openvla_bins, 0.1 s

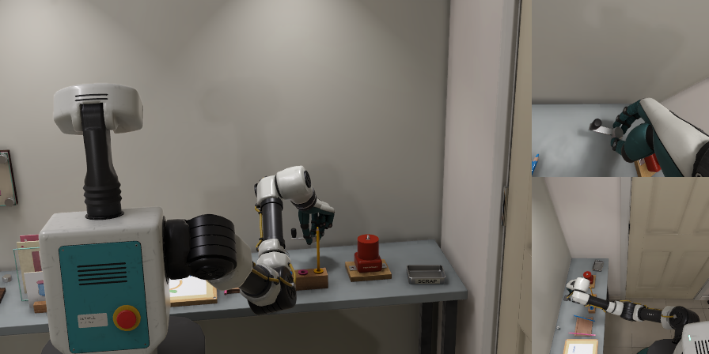R 123 160 2120, 3 93 36, 57 -31 76, 13, tips 16 32 124, 24 61 125, 6 59 124, -10 42 56, -22 42 51. Base. Camera 992, -4 -93 -36

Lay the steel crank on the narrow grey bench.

126 140 133 128 130 129 0 128 128 128 128 128 128 128 128 128 128 128 128 128 128 128 128 128 128
